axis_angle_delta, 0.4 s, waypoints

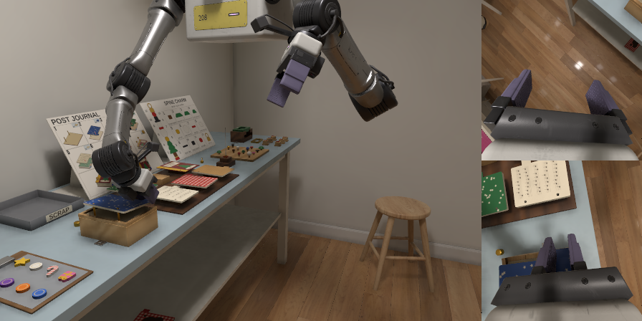R 373 -18 91, -65 -16 -75, -24 97 -1, 23. L 330 381 384, 55 -8 -83, -63 -70 -35, 94. Base. Camera 949 770 443, -75 -60 -26, -63 78 -1

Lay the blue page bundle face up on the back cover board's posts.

right position: 0.2 0.0 -0.4; rotation: -0.15 0.99 0.00 4.3; gripper: 3.3
left position: 0.0 0.0 0.0
base: 0.0 0.0 0.0
